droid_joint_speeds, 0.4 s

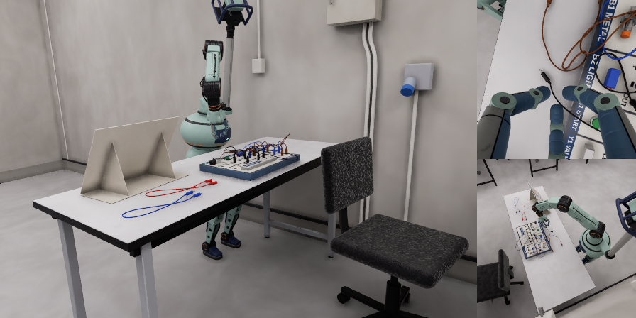R joints 47 48 77 10 75 -37, 340 -354 897, -23 35 -91, 93 -20 -31, 19, tips 0 -18 146, 15 9 147, -15 9 146. Torso joints 278. Base. Camera 1503 -1619 1174, -62 75 -23, 78 63 -3

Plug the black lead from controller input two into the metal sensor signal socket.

[-0.23, 0.45, -0.29, -0.54, 0.17, 0.87, 0.87, 0.000, 0.000, 0.000, 0.000, 0.000, 0.000, 0.000, 0.000, 0.000, 0.000, 0.000, 0.000, 0.000]
